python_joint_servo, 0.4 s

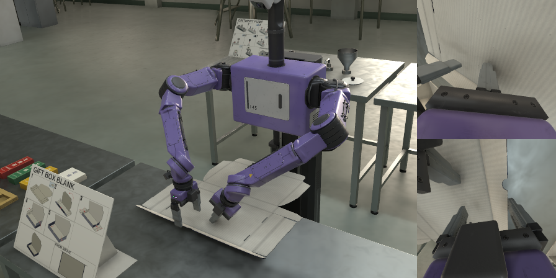R joints 100 8 49 68 -41 -71 -24, 566 -63 841, -3 0 -100, 100 2 -3, 94. L joints 93 26 55 89 -46 -35 47, 507 6 815, 2 -55 -83, -1 83 -55, 0. Torso joints 757. Base. Camera 1508 857 1776, -69 -58 -44, -61 79 -8
right.servo_j([1.753, 0.146, 0.862, 1.187, -0.717, -1.247, -0.413])
right.gripper.move(0.094)
left.servo_j([1.620, 0.455, 0.969, 1.548, -0.808, -0.609, 0.827])
left.gripper.move(0.000)
torso.move(0.757)
base.move(0.000, 0.000, 0.000)

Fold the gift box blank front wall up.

right.servo_j([1.793, 0.188, 0.878, 1.295, -0.735, -1.255, -0.357])
left.servo_j([1.601, 0.436, 0.959, 1.523, -0.819, -0.599, 0.825])
